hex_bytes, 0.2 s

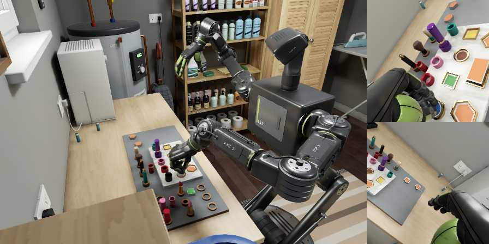R 24 380 1153, 0 100 1, -91 0 -42, 96, tips 15 -12 123, 21 106 124, 4 106 125, -13 107 122, -28 104 102. L -27 617 730, -1 100 0, 96 1 -27, 0, tips 15 -41 125, 24 -53 125, 6 -50 125, -10 -40 66, -21 -39 59. Camera 674, -2 49 87, 100 3 0

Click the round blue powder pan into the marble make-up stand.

7FB7F8800800800800000800800800800800800800800800800800800800800800807808853800800800FE68017C77EA7F47F77F57FF81A7EB8007F37F2800800800
